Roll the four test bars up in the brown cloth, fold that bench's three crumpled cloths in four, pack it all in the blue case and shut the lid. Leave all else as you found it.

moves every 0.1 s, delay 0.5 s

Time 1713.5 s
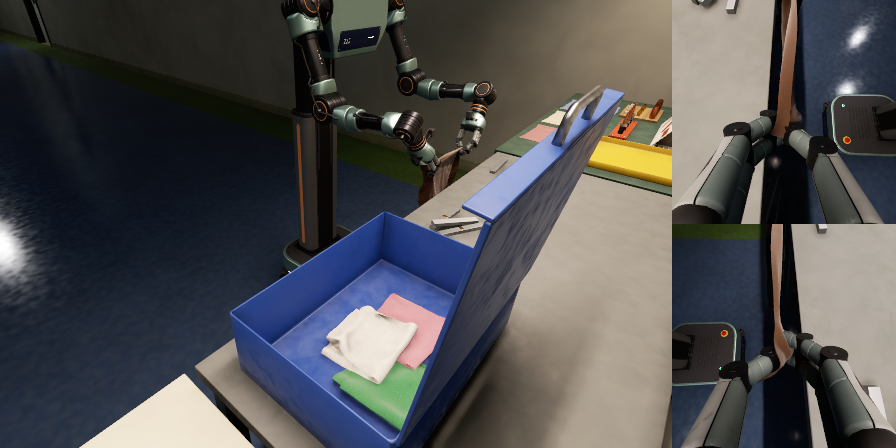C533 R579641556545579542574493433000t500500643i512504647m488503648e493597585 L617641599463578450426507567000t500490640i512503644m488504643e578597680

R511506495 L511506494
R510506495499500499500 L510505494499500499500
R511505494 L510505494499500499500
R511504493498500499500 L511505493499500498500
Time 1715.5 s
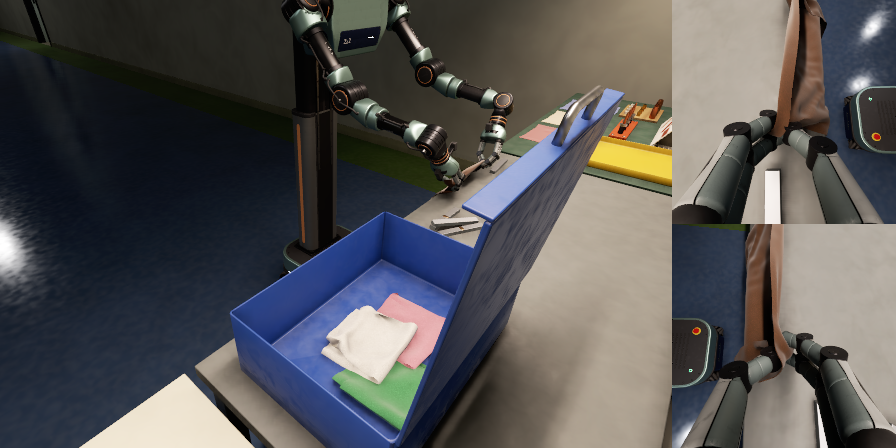C533 R597648544549579537574485434000t500500643i512504647m488503648e509585574 L635649586469579447427515566000t500490640i512503644m488504643e592584665

L499498501
hold
hold
B507500500
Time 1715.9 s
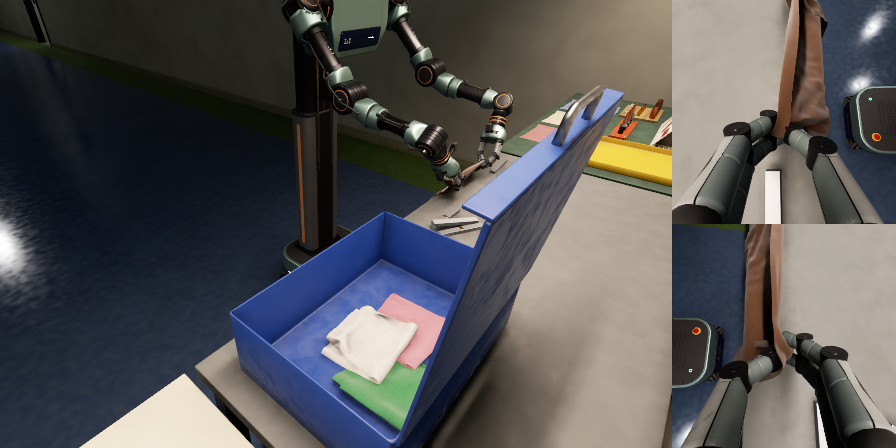C533 R597649544549579537574485434000t500500643i512504647m488503648e509585573 L635649586469579447427515566000t500490640i512503644m488504643e592584665

B519500500
B533500500
L502502498500500500500 B543500500
B549500500
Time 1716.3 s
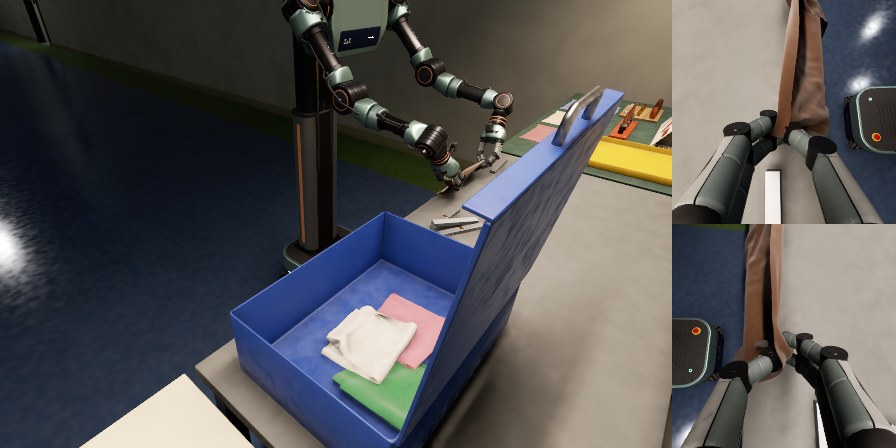C533 R597649544549579537574485434000t500500643i512504647m488503648e509585573 L635649586469579447427515566000t500490640i512503644m488504643e592584665

R501501499500500500500 L501501499 B547500500
B539500500
B526500500
B512500500
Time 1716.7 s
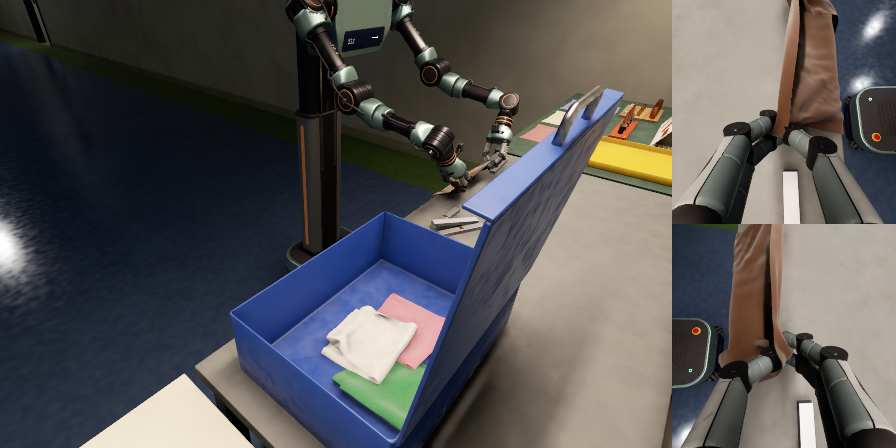C533 R605648536549579537574484434000t500500643i512504647m488503648e518584565 L643648579469579447427516566000t500490640i512503644m488504643e601583657

hold
hold
hold
hold
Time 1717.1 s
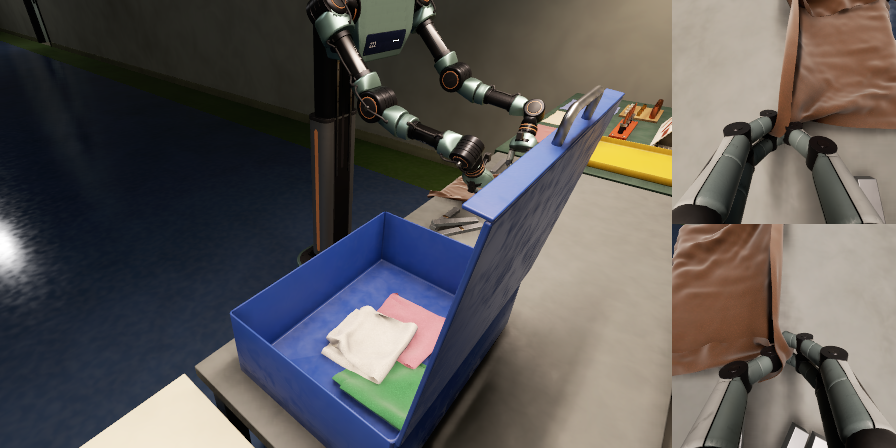C533 R619650524549579537574485434000t500500643i512504647m488503648e530585555 L657650566469579447427515566000t500490640i512503644m488504643e613584647

hold
hold
R498498501
hold
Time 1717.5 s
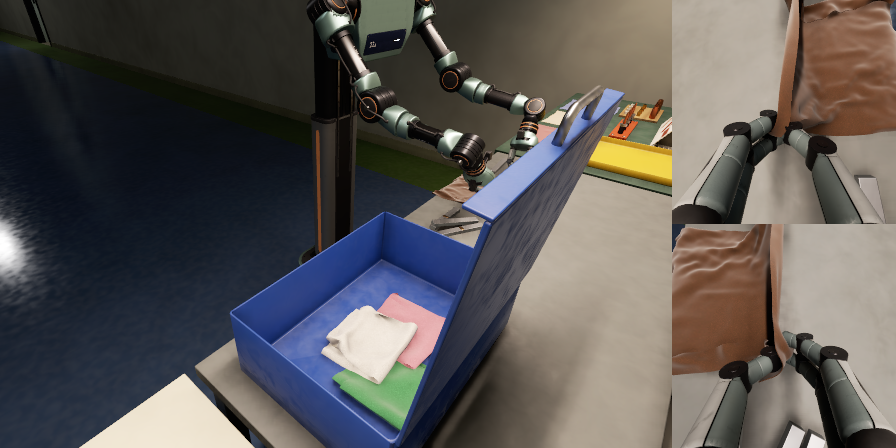C533 R618648525550579536574484434000t500500643i512504647m488503648e530585555 L656648567469579447427516566000t500490640i512503644m488504643e613584646

hold
hold
hold
hold
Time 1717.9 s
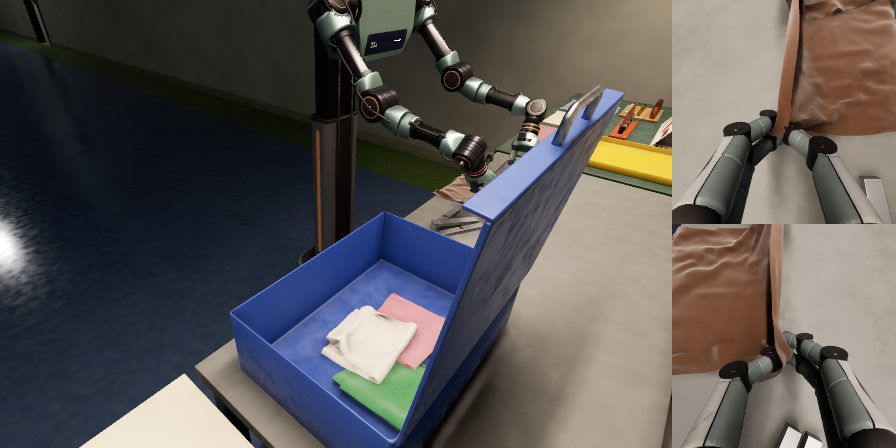C533 R619649524549579537574485434000t500500643i512504647m488503648e531585554 L657649566469579447427516566000t500490640i512503644m488504643e614584646

hold
hold
hold
hold
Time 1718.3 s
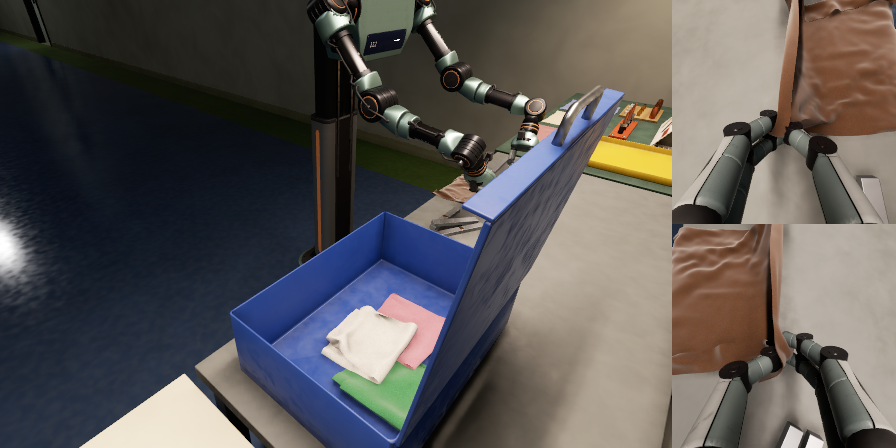C533 R619649524549579537574484434000t500500643i512504647m488503648e531585554 L657649567469579447427516566000t500490640i512503644m488504643e614584646

hold
hold
hold
hold
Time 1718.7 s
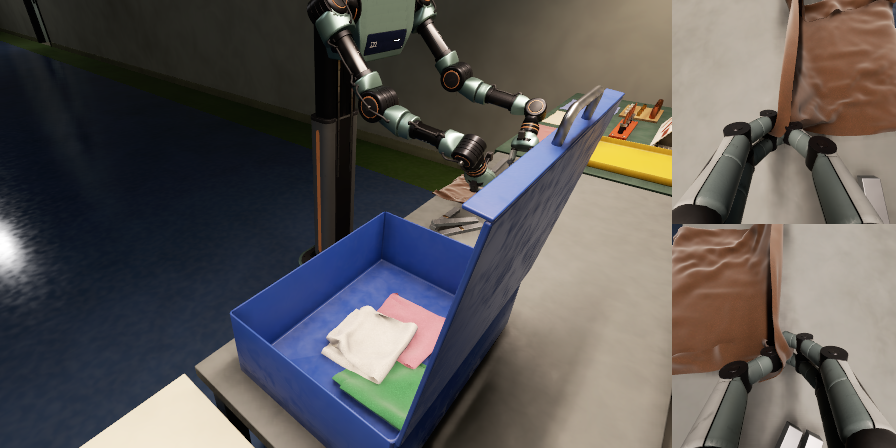C533 R618649524549579537574484434000t500500643i512504647m488503648e531585554 L657649567469579447427516566000t500490640i512503644m488504643e614584646

R502500499499500500500 L501500498500500499500
R504502496497500499500 L504502496500500497500
R506503494497501499500 L505502494499500497500
R506503494497501499500 L505502494499499497500
R506502495497500499500 L504503494500499497500
R504503496497500499500 L504503495500500497500
R504503496497500499500 L504502496500500497500
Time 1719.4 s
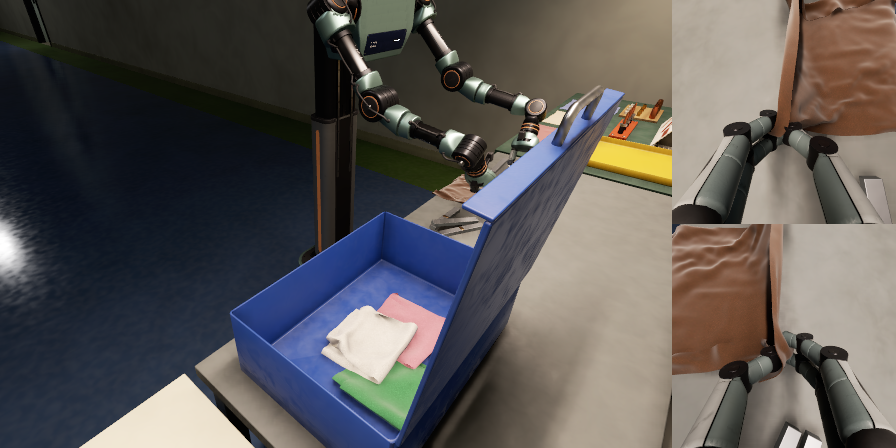C533 R620649524550579535574483435000t500500643i512504647m488503648e532584554 L658650566470579447427517566000t500490640i512503644m488504643e614583645

R504504497497501500500 L504503497500499497500
R504503497 L503503496500499497500
R504502497498500500500 L503503497
R503503497498500500500 L504503497500500498500
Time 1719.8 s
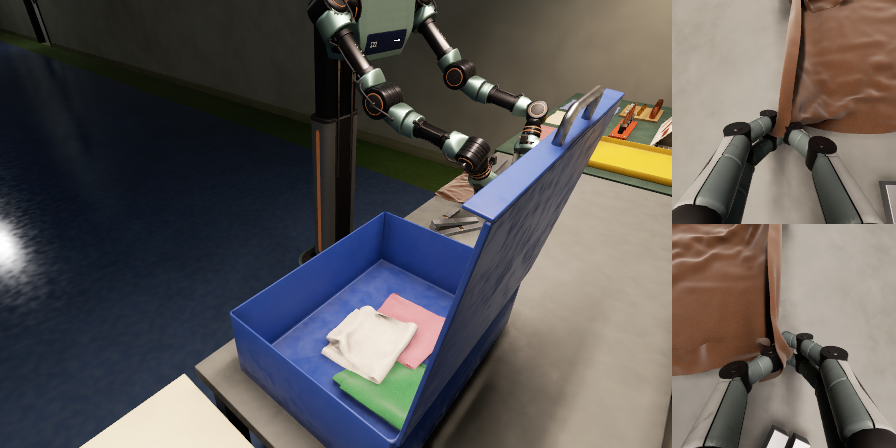C533 R622651521551580532573479435000t500500643i512504647m488503648e534581552 L660651563474580446427520566000t500490640i512503644m488504643e616580642

R503503497498500500500 L504503497500500497500
hold
hold
R498498502
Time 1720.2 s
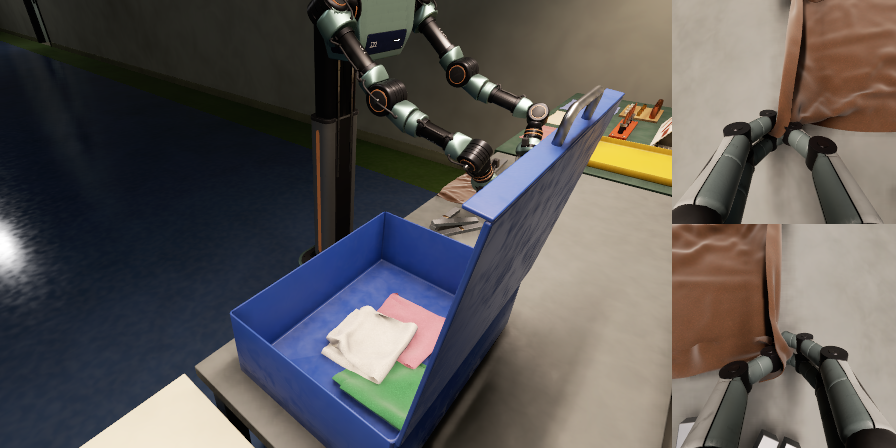C533 R625653519551581529573477435000t500500643i512504647m488503648e537578550 L662653561477581446427522565000t500490640i512503644m488504643e617577640

hold
L498498501
hold
hold
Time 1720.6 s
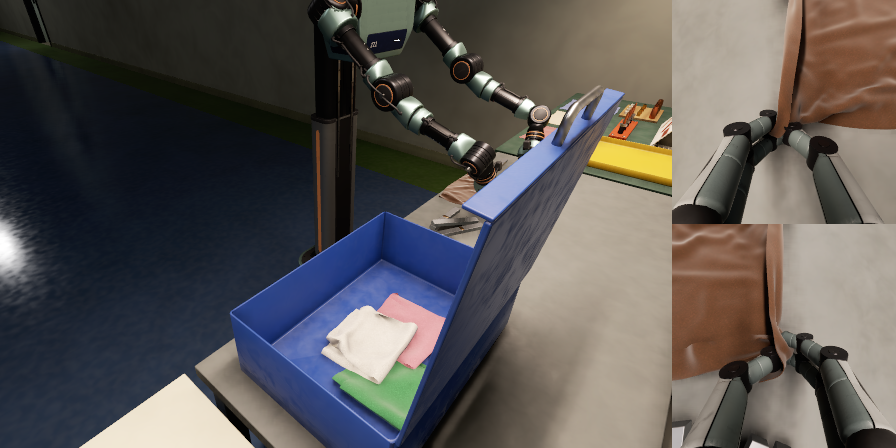C533 R626655518551581528573476435000t500500643i512504647m488503648e539575548 L664655560479582446428524565000t500490640i512503644m488504643e619575638

hold
hold
R497497502 L497497502
L497497503
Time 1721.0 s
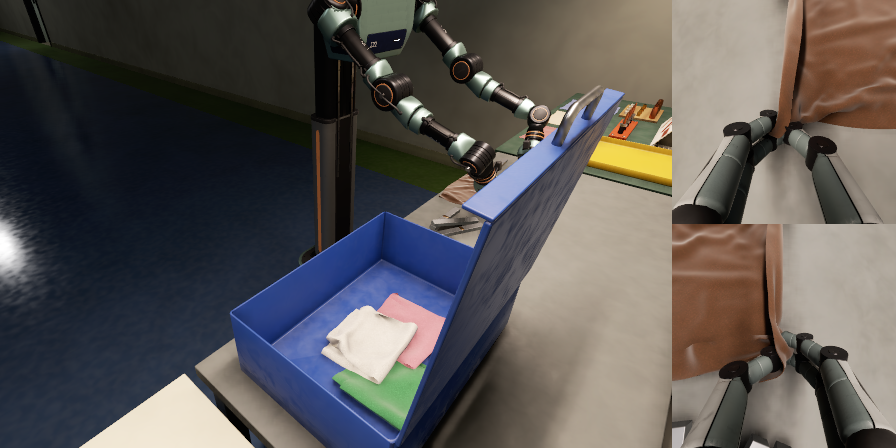C533 R626655518551581528573476435000t500500643i512504647m488503648e540574548 L664655560479582446428524565000t500490640i512503644m488504643e619574638

R497497502
hold
hold
hold
hold
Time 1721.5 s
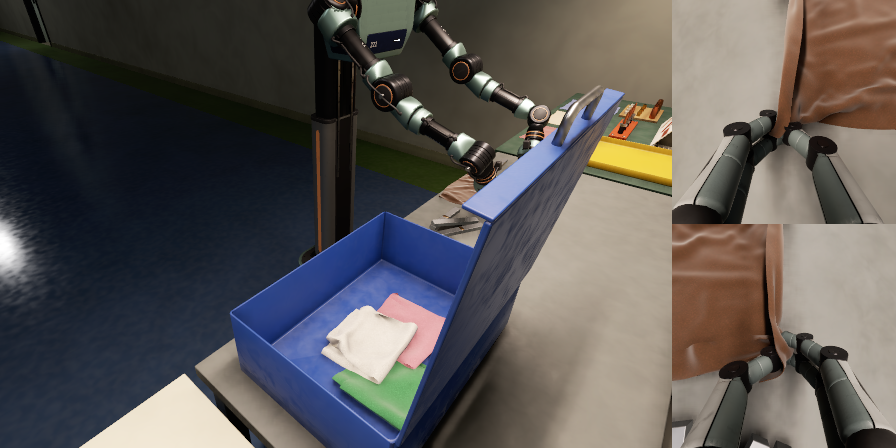C533 R626655518551581528573476435000t500500643i512504647m488503648e539575549 L663654560479582446428524565000t500490640i512503644m488504643e618576638

R499498501t500521486i500480488m500478486 Lt500488490i500512492m500511493
Rt500501496i500498495m500497494 L499498501t500504499i500495499m500493500
R499497501t500478502i500519500m500519499 L499498500t500528505i500475502m500475503
R499497501t500470503i500522500m500527500 L499497500t500537506i500468503m500469504
R500498500t500465503i500527500m500529500 L499497500t500542507i500464504
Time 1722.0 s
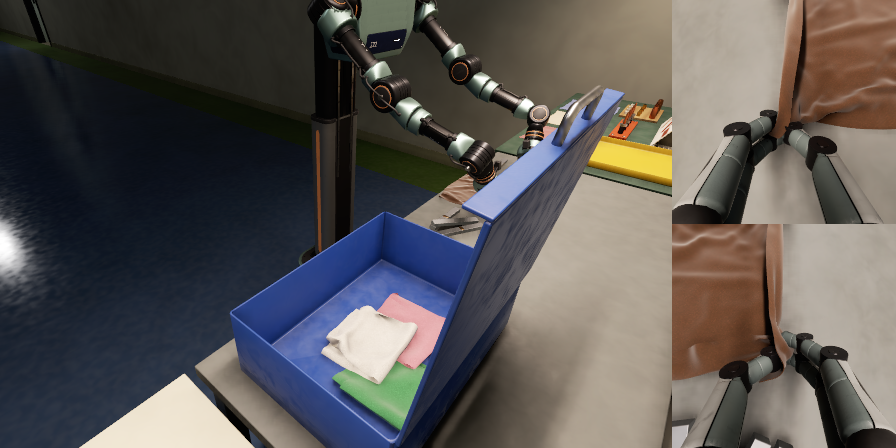C533 R626654518551581528573476435000t500500643i512504647m488503648e539576549 L663654560479582446428524565000t500490640i512503644m488504643e618576638

Rt500481501i500516500m500517500 Lt500548508i500458506m500472506
R499497501t500494500i500507500m500506500 L499497500t500552509i500451507m500471508
R498497501 L499498501t500549508i500444507
R499497501t500502500m500499500 L499497501t500559515i500481510m500496505
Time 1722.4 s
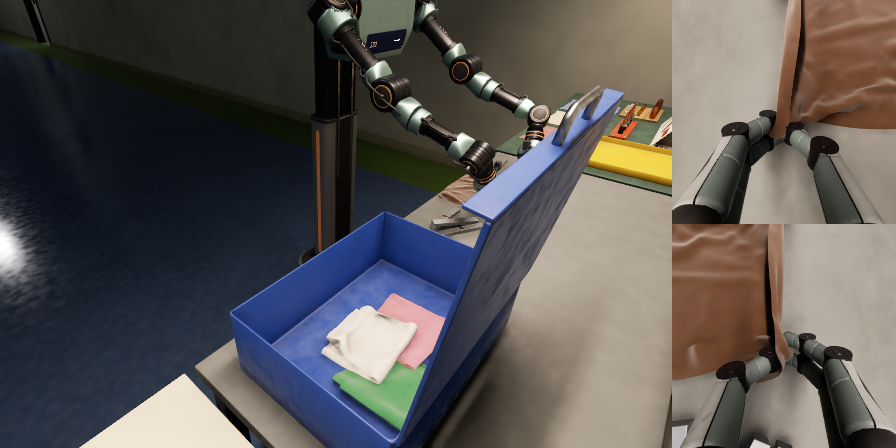C533 R626654518551581528573476435002t500491643i512512646m488510646e539575549 L663654560479582446428524565000t500492637i512502641m488499641e619575638

L499498501t500551518i500492507m500522494
R499498501 Lt500539519i500499503m500533488
R499497501 L499497501t500532515i500500501m500525490
R499497500 L499497501t500530513i500500499
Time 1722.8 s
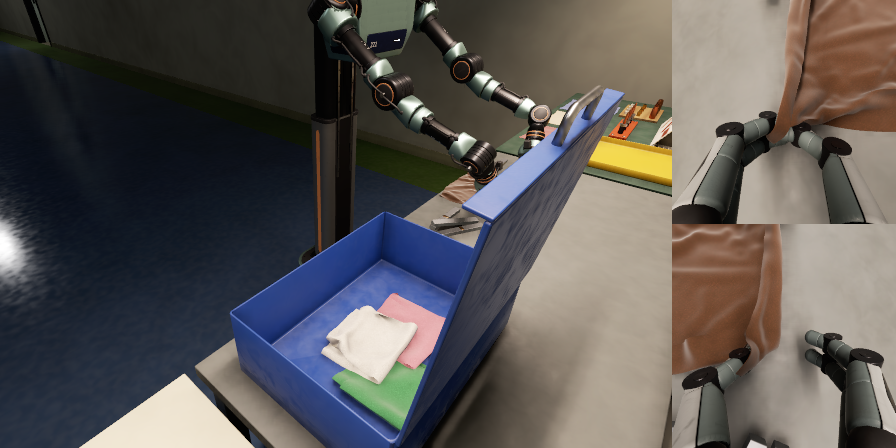C533 R626654517551581528573476435048t500467645i512531646m488532647e540574548 L664654559479582446428524565000t500498631i512506636m488484644e620574637

L499497501t500528513i500500499m500512495
R499497501 L499497501t500527512i500500499m500512495
R499497501 Lt500510506i500504500m500518495
Lt500513506i500500502m500514497
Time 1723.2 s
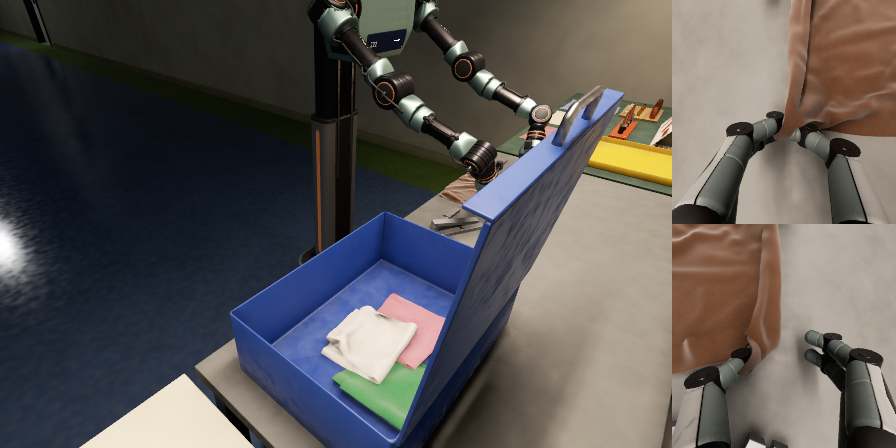C533 R627654517551581528573476435046t500468645i512531647m488531646e541572547 L664654559479582446428524565000t500503634i512512637m488497641e620572637

L498498501t500518508i500495504m500508499
Lt500520509i500491506m500503500
R497498502 Lt500522509i500488507m500500501
Lt500523509i500487507m500499501
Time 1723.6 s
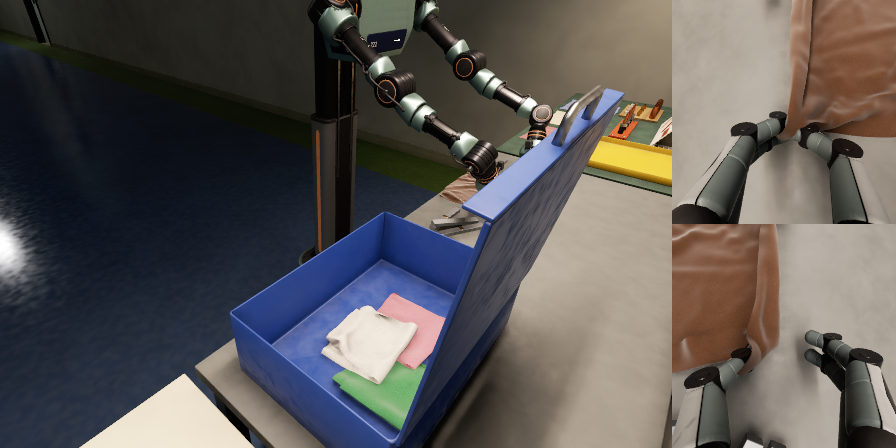C533 R627654517551581528573476435046t500468645i512531647m488531646e542570546 L665654559479582446428524565000t500505635i512514637m488501642e621571636

Lt500524509i500486508m500498501
Lt500525509i500485508m500498501
Lt500526509m500498501
Li500484508m500498501
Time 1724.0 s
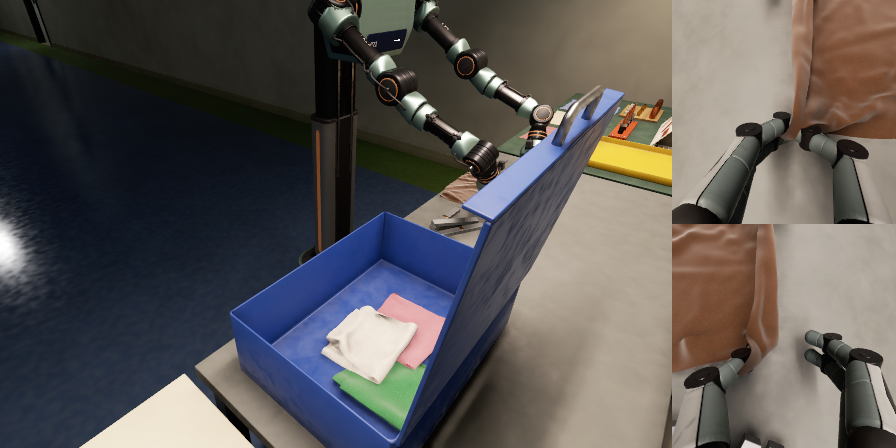C533 R627654517551581528573476435046t500468645i512531647m488531646e542570546 L665654558479582446428524565000t500507636i512517638m488505644e622570635

Lt500527509
Lm500497501
Lt500502504
Lt500480488
Lt500480488i500484509
Lt500480486
Lt500480486
Lt500480486
Lt500480485
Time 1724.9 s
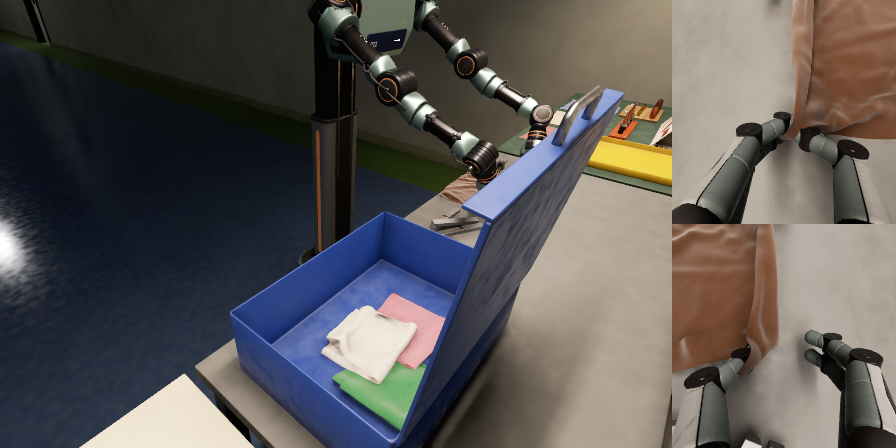C533 R627654517551581528573476435046t500468645i512531647m488531646e542570546 L665654558479582446428524565000t500506636i512516638m488502645e622570635

Lt500479484
Lm500504499
hold
hold
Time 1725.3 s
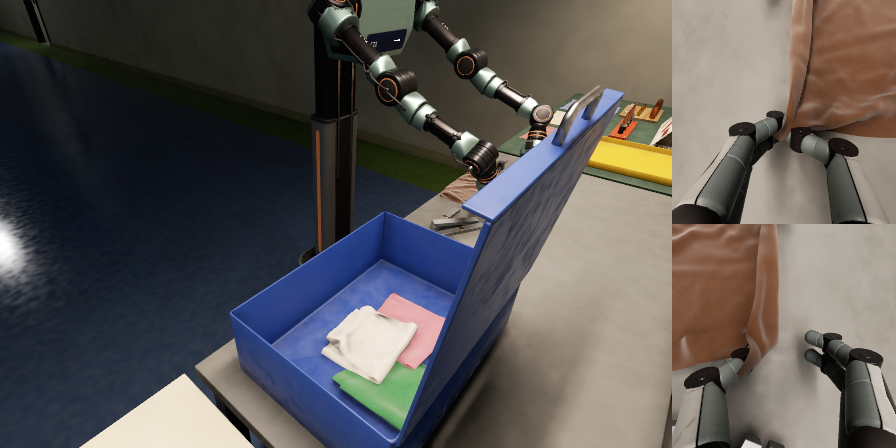C533 R627654517551581528573476435046t500468645i512531647m488531646e542570546 L665654558479582446428524565000t500499636i512510640m488498647e622570635

hold
Li500485505m500490499
Li500489502
Li500488503m500490499
Li500485505m500489500
Li500483506m500487500
Li500482507m500487500
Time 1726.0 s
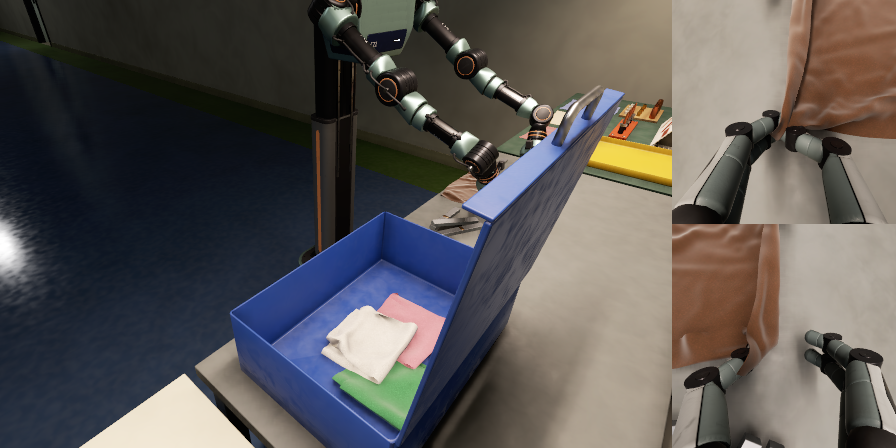C533 R627654517551581528573476435046t500468645i512531647m488531646e542570546 L665654558479582446428524565000t500496637i512506641m488495648e622570635

Li500481507m500488500
Li500480507
Li500479508
Lt500489486i500480508
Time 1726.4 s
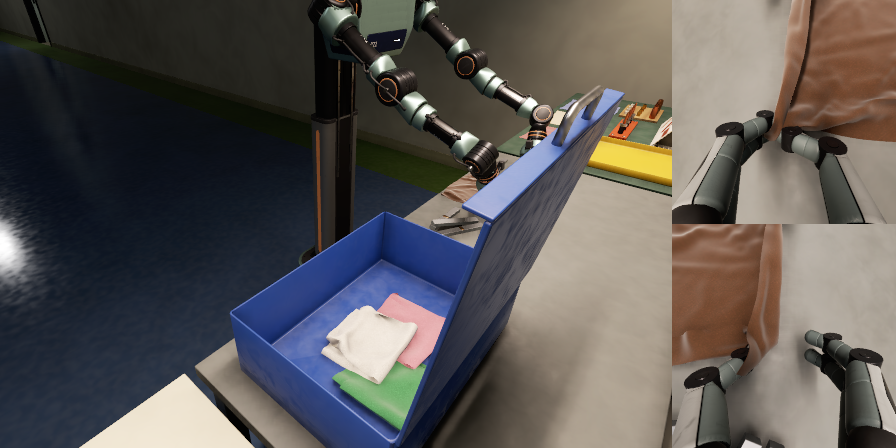C533 R627654517551581528573476435046t500468645i512531647m488531646e542570546 L665654558479582446428524565000t500490635i512501639m488483647e622570635

Lt500490484i500479507
Lt500492489i500479507
Lt500493491i500479507
Li500479506
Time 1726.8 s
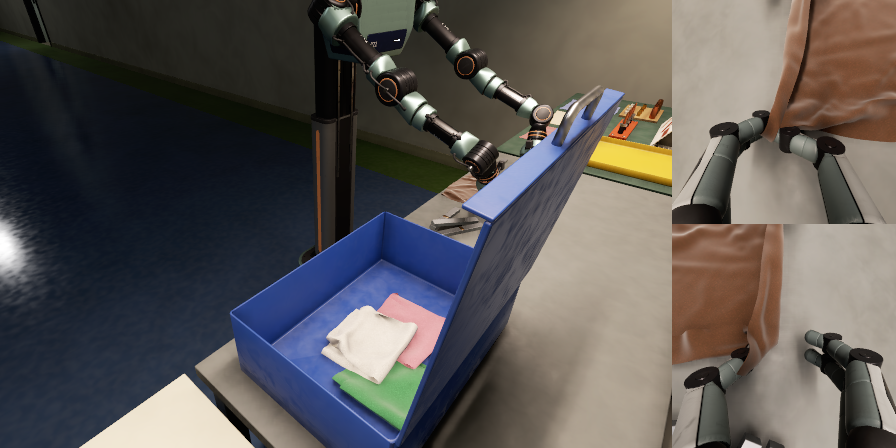C533 R627654517551581528573476435046t500468645i512531647m488531646e542570546 L665654558479582446428524565000t500488633i512497638m488470647e622570635

Lt500498495i500489502
hold
Lt500500497
Lt500500496
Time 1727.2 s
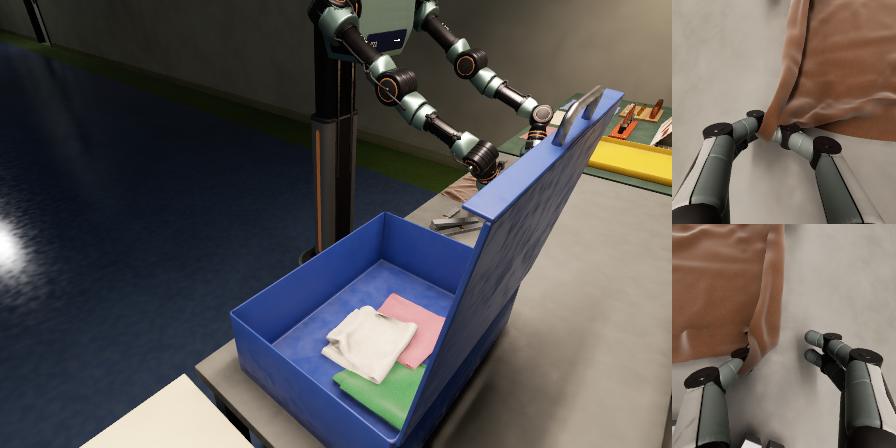C533 R627654517551581528573476435046t500468645i512531647m488531646e542570546 L665654558479582446428524565000t500482627i512486642m488469647e622570635

Lt500499496
Lt500499495
Lt500499495
hold
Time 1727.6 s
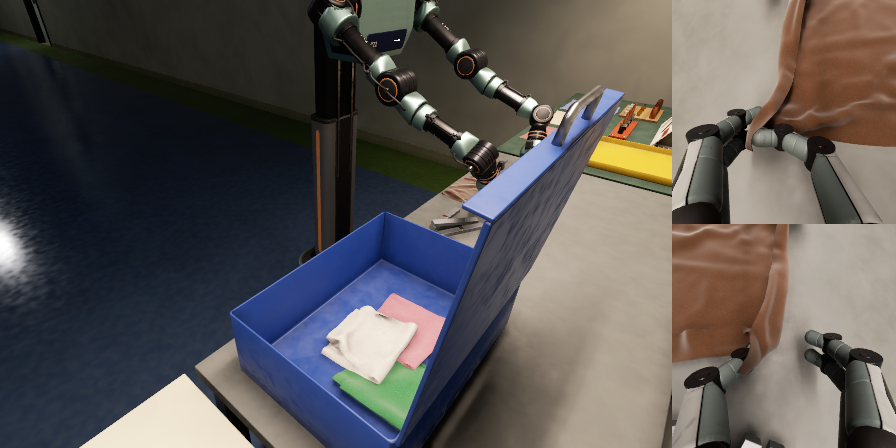C533 R627654517551581528573476435046t500468645i512531647m488531646e542570546 L665654558479582446428524565000t500478619i512470646m488469647e622570635

hold
hold
Lt500504507
Lt500516519
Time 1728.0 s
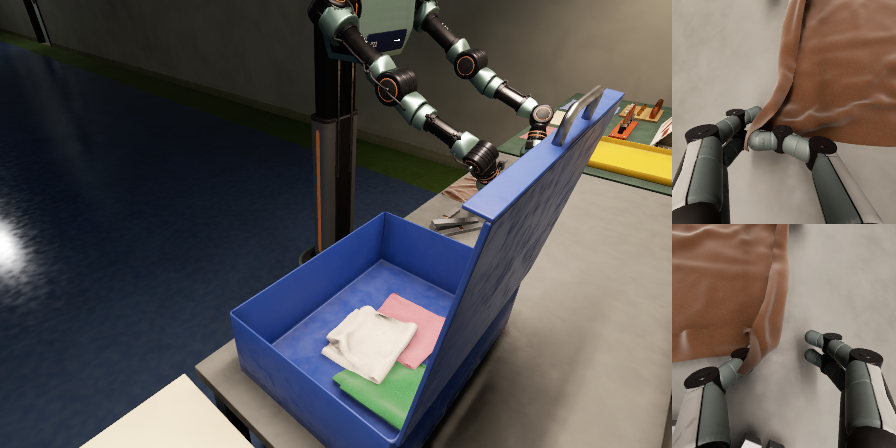C533 R627654517551581528573476435046t500468645i512531647m488531646e542570546 L665654558479582446428524565000t500477614i512469646m488469647e622570635

Lt500516517
Lt500515511
Lt500514506
Lt500514505
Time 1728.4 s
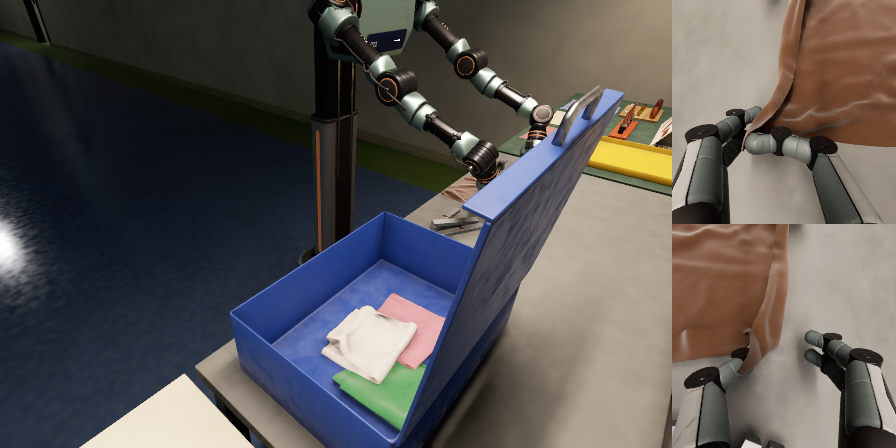C533 R627654517551581528573476435046t500468645i512531647m488531646e542570546 L665654558479582446428524565000t500478613i512469646m488469647e622570635

Lt500515505
Lt500515504
Lt500519506
Lt500522509
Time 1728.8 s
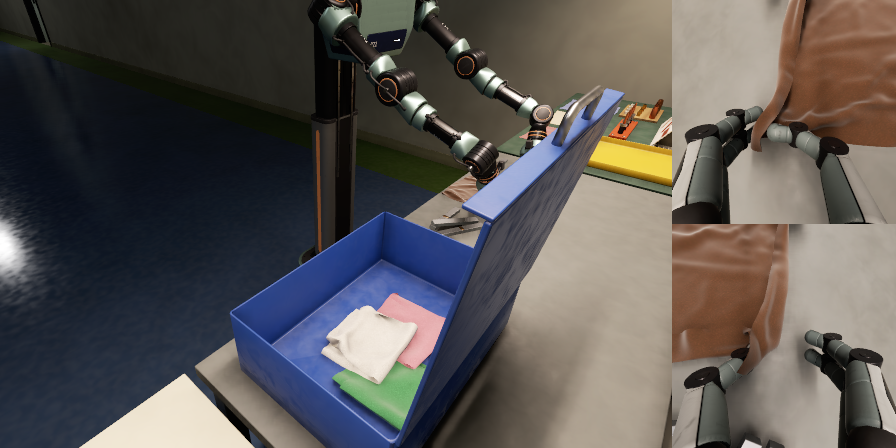C533 R627654517551581528573476435046t500468645i512531647m488531646e542570546 L665654558479582446428524565009t500496630i512469646m488469647e622570635

hold
Lt500511506
hold
Lt500502501
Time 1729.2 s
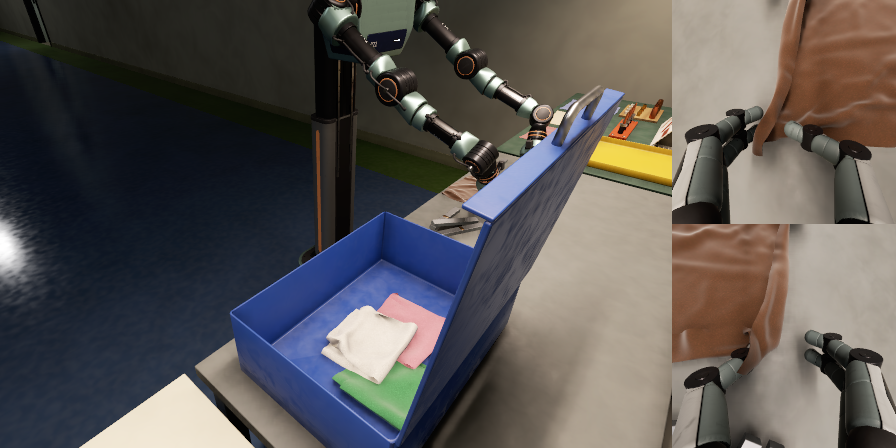C533 R627654517551581528573476435046t500468645i512531647m488531646e542570546 L665654558479582446428524565028t500515637i512469646m488469647e622570635

hold
R496498502 L498495502
R492497502 L499493501
R489497503 L500491501
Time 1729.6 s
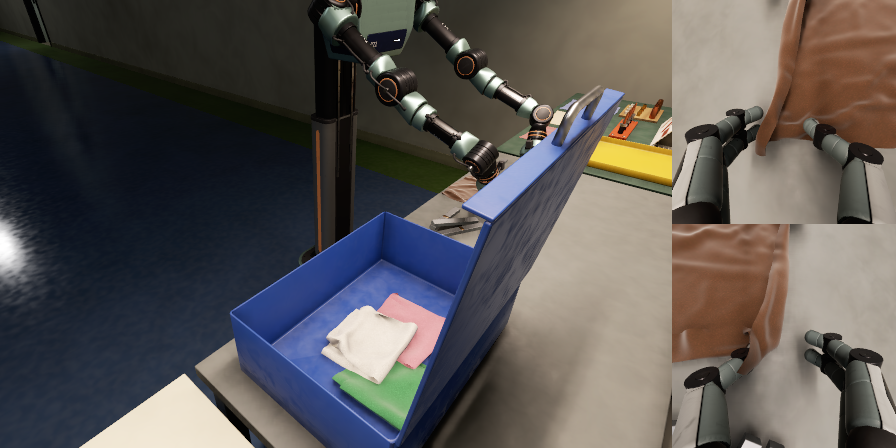C533 R627654517551581528573476435046t500468645i512531647m488531646e542570546 L665654558479582446428524565046t500532646i512469646m488469647e622570635

R489497503 L500490501
R490497502 L500491501
R490497501 L500491501
R491495501 L500489502
R492492501 L498488503
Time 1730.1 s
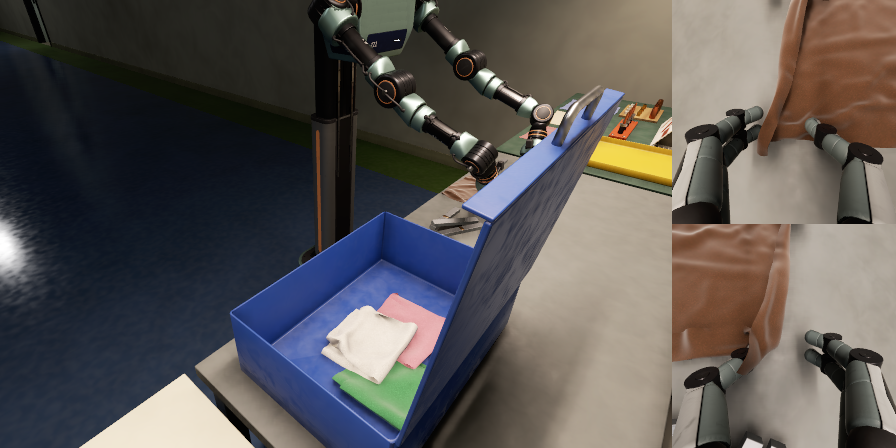C533 R626653517551582528573476435046t500468645i512531647m488531646e538576549 L665653558479582446428524565046t500532646i512469646m488469647e621571636

R493489502 L498486503
R493488502 L497486504
R494487503 L497487505
R493487504 L494488507500500501500
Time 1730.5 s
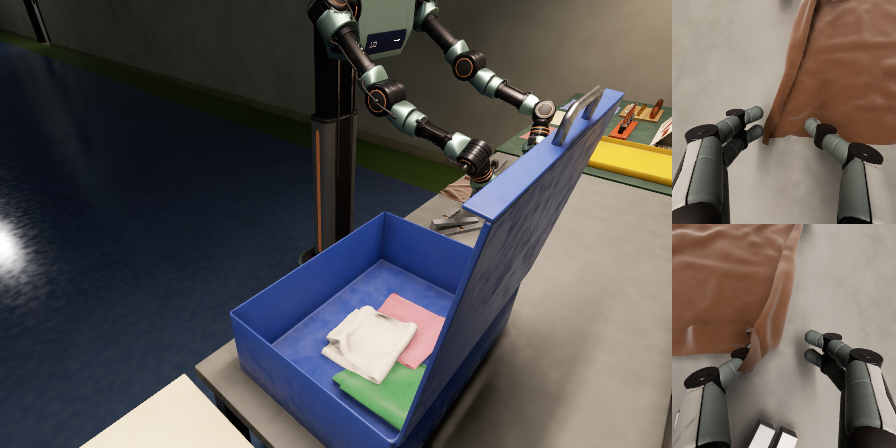C533 R622653517551581528573476435046t500468645i512531647m488531646e534581551 L666649558479582446428524565046t500532646i512469646m488469647e620573637

R491488509500501502500 L489490510502500501500
R489490514500501504500 L483492513504499501500
R487491520501500505500 L478494516505499502500
R486491521501500506500 L475495518505500502500
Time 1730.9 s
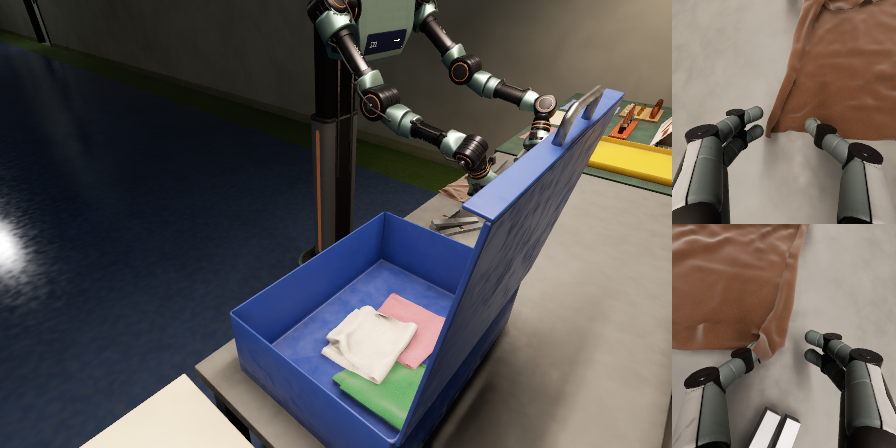C533 R620649517551581527573476435046t500468645i512531647m488531646e530585553 L666644559479582446428524565046t500532646i512469646m488469647e617578640

R487491521501500506500 L475496517506500502500
R488491521501500506500 L475496517506500502500
R487492521501501506500 L475496517506500502500
R487492521502501506500 L475496518506500502500
